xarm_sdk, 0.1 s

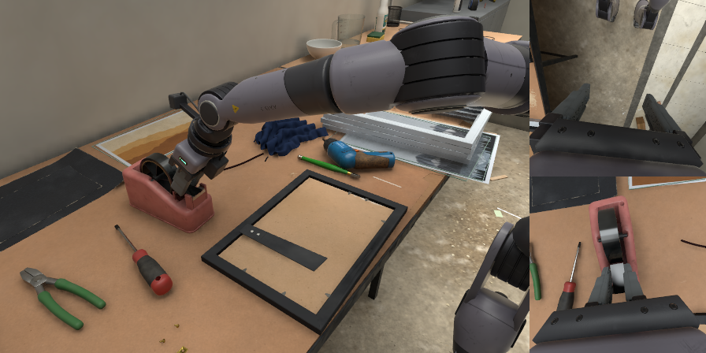R 390 -680 939, 7 -52 -85, -99 -13 0, 24. L 403 -13 1085, 0 0 -100, 0 100 0, 94. Camera 725 -192 1335, -63 -54 -56, -65 76 -2
right.set_servo_cartesian([389.6, -679.9, 938.9, -180.0, -31.9, -82.7])
right.set_gripper_position(214)
left.set_servo_cartesian([402.8, -12.6, 1084.6, 180.0, 0.0, 179.9])
left.set_gripper_position(850)

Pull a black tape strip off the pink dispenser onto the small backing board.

right.set_servo_cartesian([390.7, -679.8, 939.8, -180.0, -31.9, -82.7])
right.set_gripper_position(181)
left.set_servo_cartesian([403.0, -12.5, 1083.9, 180.0, 0.0, 180.0])
